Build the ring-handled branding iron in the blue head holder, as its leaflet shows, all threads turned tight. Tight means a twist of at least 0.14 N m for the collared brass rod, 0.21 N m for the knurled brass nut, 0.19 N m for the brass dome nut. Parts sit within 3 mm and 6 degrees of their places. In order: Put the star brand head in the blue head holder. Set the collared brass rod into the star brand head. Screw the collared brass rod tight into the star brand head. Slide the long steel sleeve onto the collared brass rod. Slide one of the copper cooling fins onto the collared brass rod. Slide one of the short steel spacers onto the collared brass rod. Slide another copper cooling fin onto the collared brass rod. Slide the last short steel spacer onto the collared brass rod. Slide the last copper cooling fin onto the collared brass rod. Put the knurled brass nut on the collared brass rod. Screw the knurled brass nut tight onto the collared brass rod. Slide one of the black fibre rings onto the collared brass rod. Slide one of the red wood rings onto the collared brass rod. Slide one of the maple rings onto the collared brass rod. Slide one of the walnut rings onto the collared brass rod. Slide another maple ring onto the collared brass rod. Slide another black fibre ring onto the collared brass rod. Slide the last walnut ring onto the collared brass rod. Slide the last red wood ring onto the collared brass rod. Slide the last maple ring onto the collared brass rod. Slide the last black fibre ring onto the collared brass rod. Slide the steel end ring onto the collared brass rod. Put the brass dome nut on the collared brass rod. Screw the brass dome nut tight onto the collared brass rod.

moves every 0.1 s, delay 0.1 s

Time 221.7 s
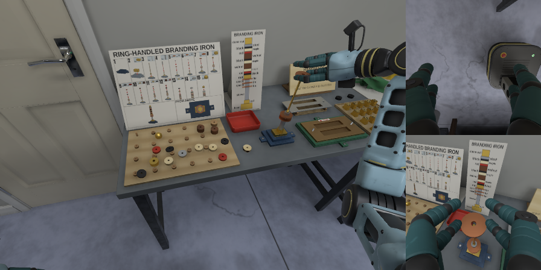C545 R573559377453543577585500553034t519475631i519525631m481526631r481474631e588596290 L399628260500600500598500520112t519566631i519434631m481434631r481566631e381553189 E488545

hold
Rr500510498
Rr500511498
hold
R500501500
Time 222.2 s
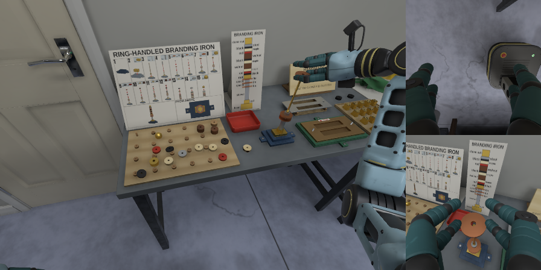C545 R573559377452543577585500553034t519475631i519525631m481526631r481474631e588596290 L399628260500600500598500520112t519566631i519434631m481434631r481566631e381553189 E488545

R500503500
R500506500m500489497
R500512499r500512497
R501521499
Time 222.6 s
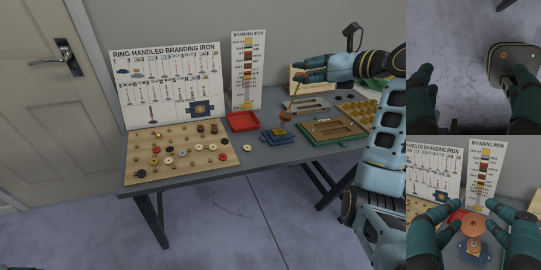C545 R573560377452543577585500553034t519475631i519525631m481526631r481474631e588596289 L399628260500600500598500520112t519566631i519434631m481434631r481566631e381553189 E488545

R501533499
R500544499
R500551499
R500554499r500513497
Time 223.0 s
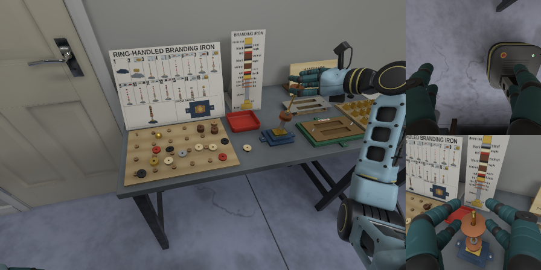C545 R573570377452543577585500553034t519475631i519525631m481526631r481474631e586602284 L399628260500600500598500520112t519566631i519434631m481434631r481566631e381553189 E488545

R500550499
R500542499
R501529499
Rm500488498
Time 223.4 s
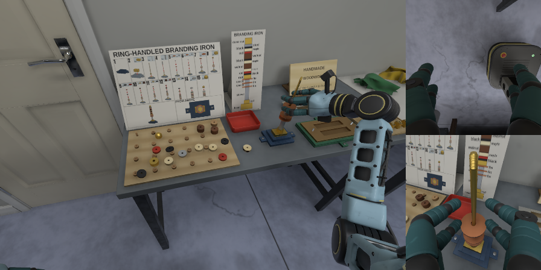C545 R573589377452543577585500553034t519475631i519525631m481526631r481474631e582609276 L399628260500600500598500520112t519566631i519434631m481434631r481566631e381553189 E488545

hold
hold
Rm500488497r500513496
hold
hold
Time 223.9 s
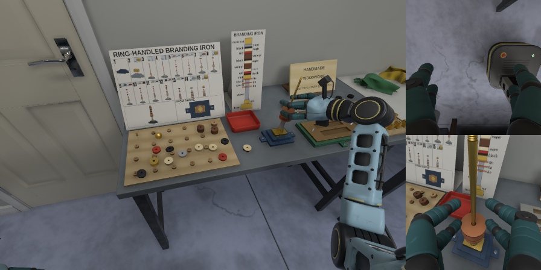C545 R573591377453543577585500553034t519475631i519525631m481526632r481474631e582610275 L399628260500600500598500520112t519566631i519434631m481434631r481566631e381553189 E488545

R500501499m500487497
R500502499
R500504499m500487496
R500504499
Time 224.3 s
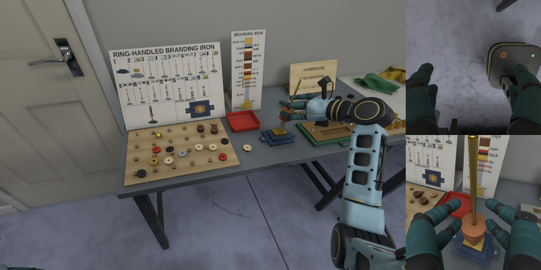C545 R573592377453543577585500553034t519475631i519525631m481526632r481474631e582610274 L399628260500600500598500520112t519566631i519434631m481434631r481566631e381553189 E488545

R500503499r500513497
Rm500487496
hold
Rm500486496
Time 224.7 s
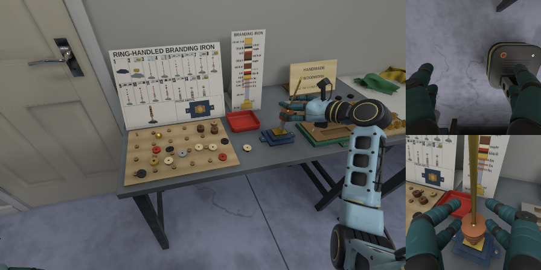C545 R573593377453543577585500553034t519475631i519525631m481526631r481474631e581611274 L399628260500600500598500520112t519566631i519434631m481434631r481566631e381553189 E488545

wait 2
Rt500491500i500510500m500496498r500504498
Rm500498498r500502498
Ri500508500m500499499r500500499
Rt500497500m500500499r500499499
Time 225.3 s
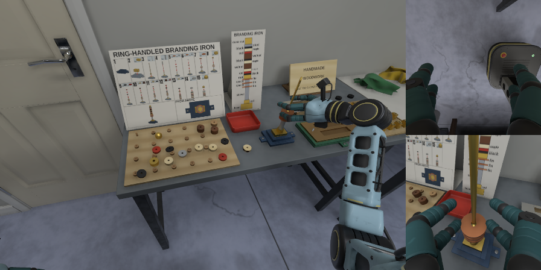C545 R573593377453543577585500553049t519467631i519532631m481527630r481473630e581611274 L399628260500600500598500520112t519566631i519434631m481434631r481566631e381553189 E488545

Rm500501500r500498500
Rm500502500r500497500
Rm500503500r500495501
Rm500505501r500494501
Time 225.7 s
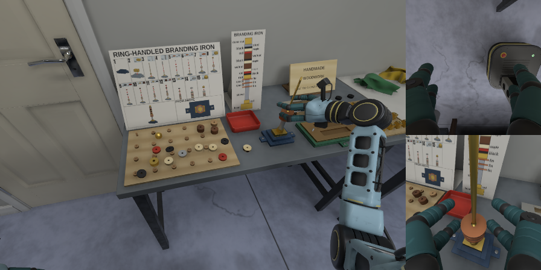C545 R573593377453543577585500553052t519466631i519534631m481529630r481471630e581611274 L399628260500600500598500520112t519566631i519434631m481434631r481566631e381553189 E488545

Rm500505501
Rm500504501
hold
hold
R504499493
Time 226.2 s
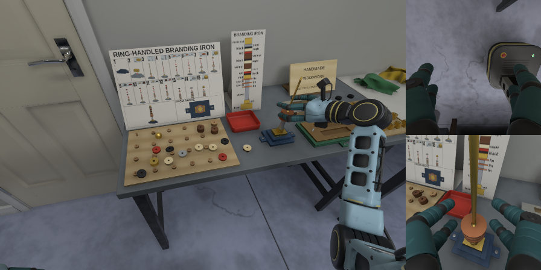C545 R573593377453543577585500553052t519466631i519534631m481534631r481466631e581611274 L399628260500600500598500520112t519566631i519434631m481434631r481566631e381553189 E488545

R509498486
R513497479
R516496475
R515497477
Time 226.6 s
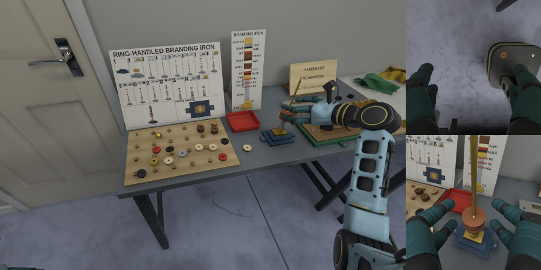C545 R576592373453543577585500553052t519466631i519534631m481534631r481466631e582612271 L399628260500600500598500520112t519566631i519434631m481434631r481566631e381553189 E488545

R512497481
R507498488
hold
hold
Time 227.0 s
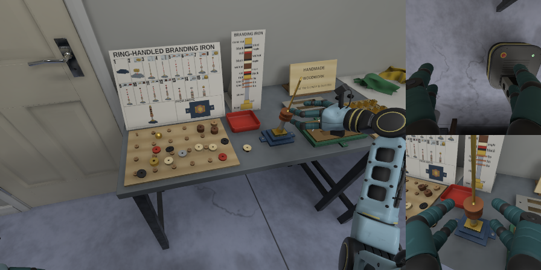C545 R580591367453543577585500553052t519466631i519534631m481534631r481466631e583613267 L399628261500600500598500520112t519566631i519434631m481434631r481566631e381553189 E488545

hold
R492498491t500505500i500495500m500495500r500505500
R481496483
R465495475t500505500i500495500m500495500r500505500
R453495472t500501500i500498500m500498500r500502500
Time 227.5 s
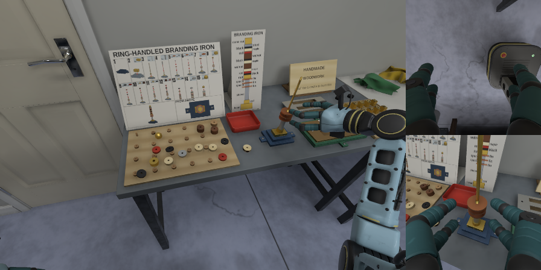C545 R578591365453543577585500553048t519468631i519532631m481532631r481468631e582614265 L399628261500600500598500520112t519566631i519434631m481434631r481566631e381553189 E488545

R443497475500497500500t500507499i500489498m500489498r500511498e478511484
R438500481499495499500t500501500i500499500m500499500r500501500e479509490
R435502486498493499500t500508499i500489498m500489498r500511498
R434504489498493499500t500499501i500502501m500502501r500498501
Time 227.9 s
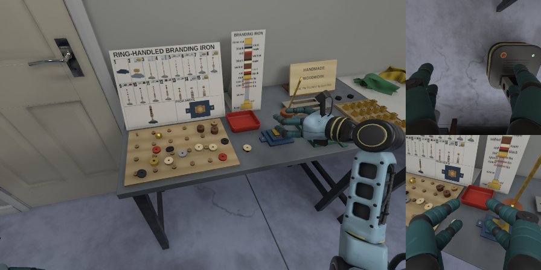C545 R562590357452544576585499553036t519473631i519526631m481525631r481475631e576618260 L399628261500600500598500520112t519566631i519434631m481434631r481566631e381553189 E488545

R434504491498493499500t500499500
R434504492499493499500i500505501m500505501r500495501
R433504492499493499500
R433504492499493500500t500499500
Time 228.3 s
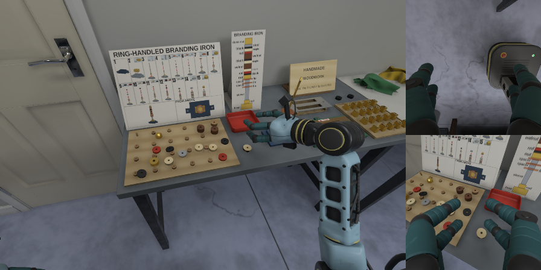C545 R537592354447547571580499560036t519474631i519526631m481526631r481474631e570619260 L399628261500600500598500520112t519566631i519434631m481434631r481566631e381553189 E488545

R433505492499493500500
R433505492499493499500
R433505491499493499500
R433504491499493499500
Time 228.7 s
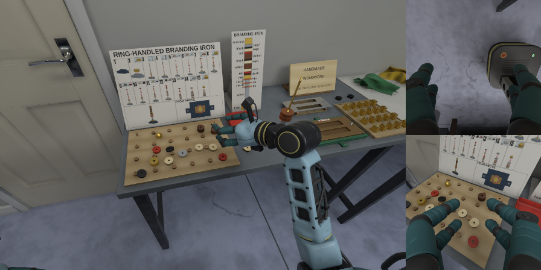C545 R514594351443548566575499566038t519473631i519527631m481527631r481473631e563620262 L399628261500600500598500520112t519566631i519434631m481434631r481566631e381553189 E488545

R433504492498493499500
R433504492498493499500
R434505492499493499500
R434506492499493499500
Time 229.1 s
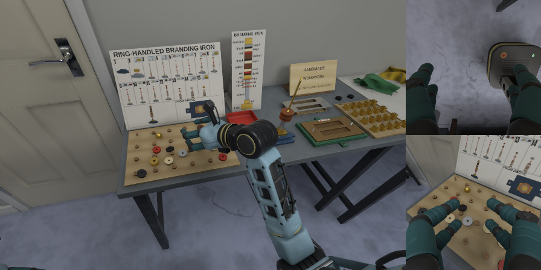C545 R491596349439550561570499571038t519473631i519527631m481527631r481473631e553619267 L399628261500600500598500520112t519566631i519434631m481434631r481566631e381553189 E488545

R435509492499493499500
R438513492499493499500
R450526493499494499500
R464537495
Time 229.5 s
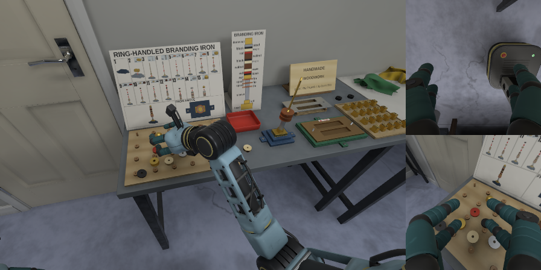C545 R468599347435552555564500577038t519473631i519527631m481527631r481473631e542616270 L399628261500600500598500520112t519566631i519434631m481434631r481566631e381553189 E488545

R480539497
R491534498
R498522499
R500511499
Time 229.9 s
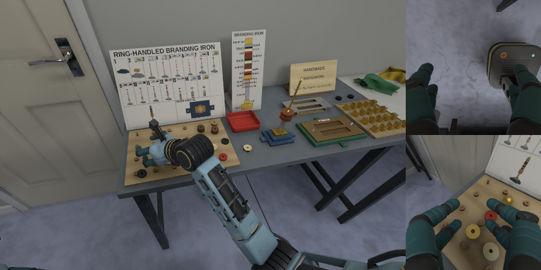C545 R459610346434553553562500579038t519473631i519527631m481527631r481473631e540617267 L399628261500600500598500520112t519566631i519434631m481434631r481566631e381553189 E488545

hold
hold
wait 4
R502499500
hold
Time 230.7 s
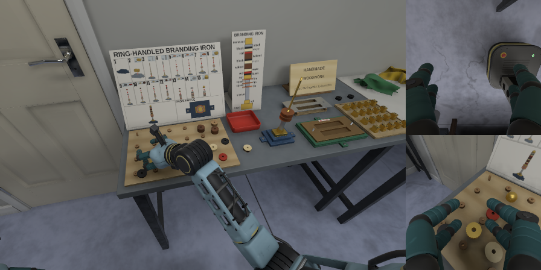C545 R458613346433553553562500579038t519473631i519527631m481527631r481473631e541617266 L399628261500600500598500520112t519566631i519434631m481434631r481566631e381553189 E488545

hold
hold
R501505499
R501510499
R502514499
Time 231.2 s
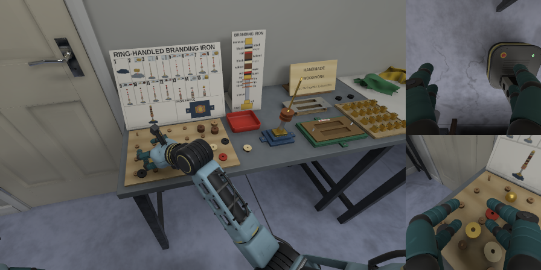C545 R459614346433553553562500579038t519473631i519527631m481527631r481473631e541617266 L399628261500600500598500520112t519566631i519434631m481434631r481566631e381553189 E488545

R502515499
R502516498
R501514499500500501500
R501509499
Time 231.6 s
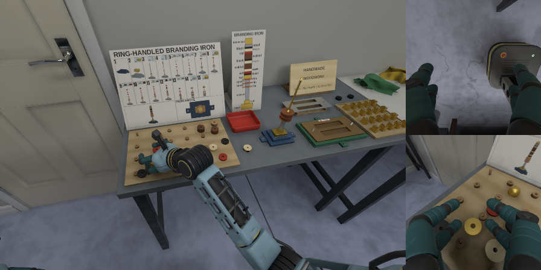C545 R459619346433553553562500579038t519473631i519527631m481527631r481473631e543618264 L399628261500600500598500520112t519566631i519434631m481434631r481566631e381553189 E488545

hold
hold
hold
Rt500503500i500497500m500492500r500508500
Rr500507501
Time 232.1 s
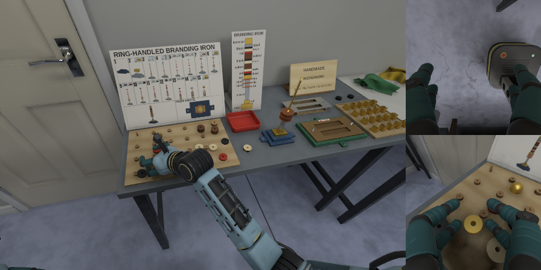C545 R459621346433552553562500579038t519473631i519527631m481527631r481473631e543618263 L399628261500600500598500520112t519566631i519434631m481434631r481566631e381553189 E488545

hold
Rm500499501r500499501
Rm499500501r499497501
Rm499500501r499495501
Rm499501501r499495501
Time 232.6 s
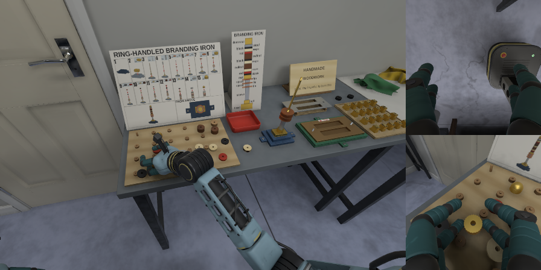C545 R459621346433552552562500579032t519476631i519524631m481521632r481478632e543618263 L399628261500600500598500520112t519566631i519434631m481434631r481566631e381553189 E488545

Rm499503501r498494501
Rm499504501r499494501
Rm499505501r499494501
Rm499505501r499495501
Rm499505501r499496501
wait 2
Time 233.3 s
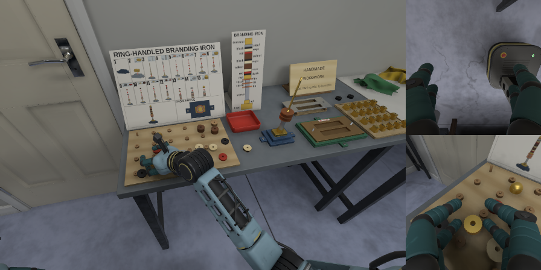C545 R459621346433552553562500579032t519476631i519524631m481523633r481473633e543618263 L399628261500600500598500520112t519566631i519434631m481434631r481566631e381553189 E488545

hold
R501500499
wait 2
Rm500493498r500506498
Rm500489497r500514497
hold
Rm500495499r499506499
Rm499494499r498504500
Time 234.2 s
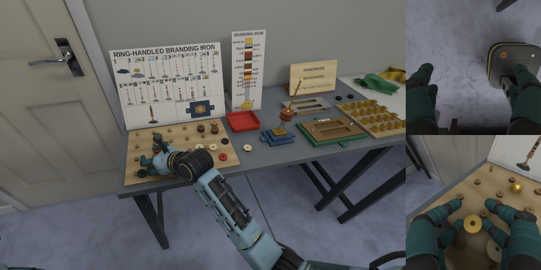C545 R459621345433553552562500579032t519476631i519524631m481520632r481478633e543618263 L399628261500600500598500520112t519566631i519434631m481434631r481566631e381553189 E488545

Rm499494499r497504500
Rm499494498r497504499
R500500500m499495498r497503499
Rr497503499
Rm500495499r496503499
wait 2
R501493499
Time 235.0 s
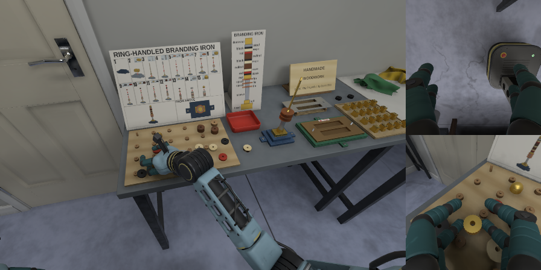C545 R459621346433553552562500579032t519476631i519524631m481520632r481478632e543618263 L399628261500600500598500520112t519566631i519434631m481434631r481566631e381553189 E488545

R501487499
R501482499
R501483499
R501488500
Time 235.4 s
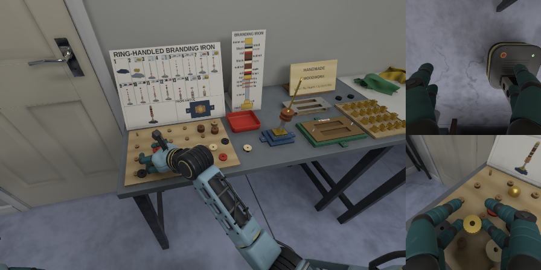C545 R459618345433553552562500579032t519476631i519524631m481519632r481477632e542618264 L399628261500600500598500520112t519566631i519434631m481434631r481566631e381553189 E488545

R501493500
hold
hold
hold
R501487499
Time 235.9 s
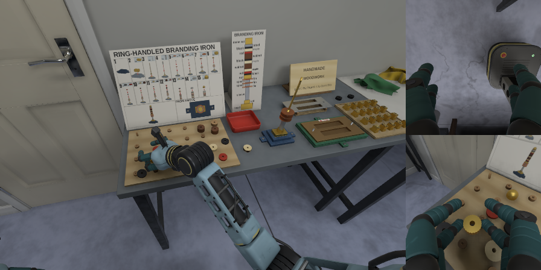C545 R459615346433553552562500579032t519476631i519524631m481519632r481477632e542618264 L399628261500600500598500520112t519566631i519434631m481434631r481566631e381553189 E488545

R503474500
R509459502
R519452504500499500500e498491523
R534454509500496500500
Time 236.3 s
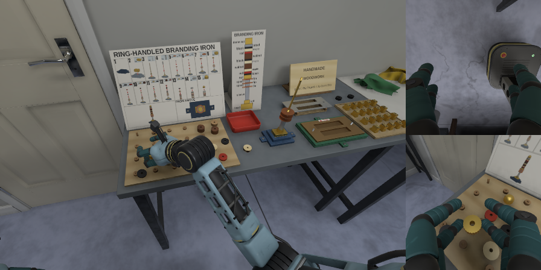C545 R460608346433553553562500579032t519476631i519524631m481519632r481477632e540617267 L399628261500600500598500520112t519566631i519434631m481434631r481566631e381553189 E488545

R547460513500493499500
R556466516500491499500
R559469516500491500500
R560470517500491500500
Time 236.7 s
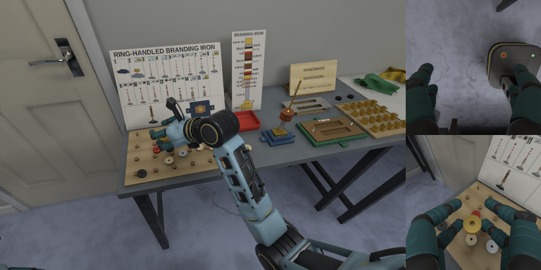C545 R473594349430553548557500582032t519476631i519524631m481519632r481477632e545614275 L399628261500600500598500520112t519566631i519434631m481434631r481566631e381553189 E488545

R561470517500491500500
R561470517500492500500
R561470517500492500500
R561470517500492499500
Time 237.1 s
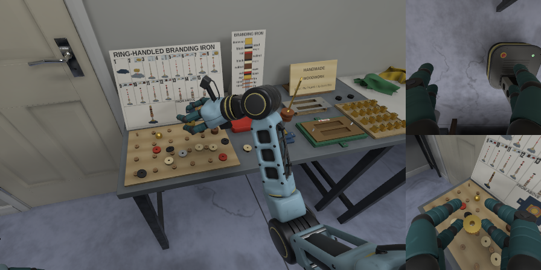C545 R490585354426553541549500587032t519476631i519524631m481519632r481477632e553610284 L399628260500600500598500520112t519566631i519434631m481434631r481566631e381553189 E488545

R561470517500491499500e533474529
R561471517500491499500e546470527
R562470517500492500500e557465523
R562470517500492500500e557462519
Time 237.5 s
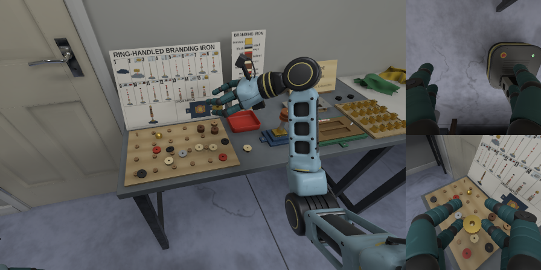C545 R513575360422554533539500592032t519476631i519524631m481519632r481477632e564603293 L399628260500600500598500520112t519566631i519434631m481434631r481566631e381553189 E488545

R562470517500492500500e554458515
R561470517500492500500e549454512
R560470516500492500500e543451509
R560470516500492500500e538447507
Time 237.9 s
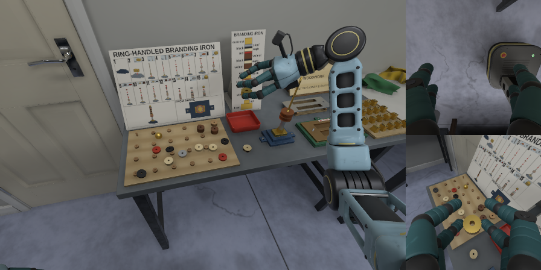C545 R533565366420554524529500596032t519476631i519524631m481519632r481477632e582589299 L399628260500600500598500520112t519566631i519434631m481434631r481566631e381553188 E488545

R560471516500493500500e529446507
R558476515500494500500e521449506
R553482514e512456506
R546490512501498500500e506464505
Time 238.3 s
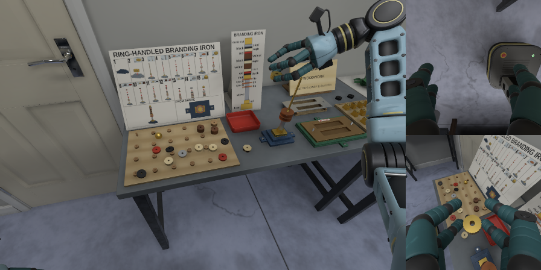C545 R553555372418554516520501598032t519476631i519524631m481519632r481477632e593571302 L399628260500600500598500520112t519566631i519434631m481434631r481566631e381553188 E488545

R539497511
R533502509
R528506507
R518510505
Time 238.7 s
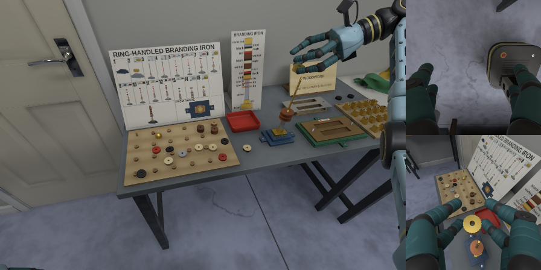C545 R568553376417554515517500598032t519476631i519524631m481519632r481477632e594559303 L399628260500600500598500520112t519566631i519434631m481434631r481566631e381553188 E488545

R510512502
R503510500
hold
hold
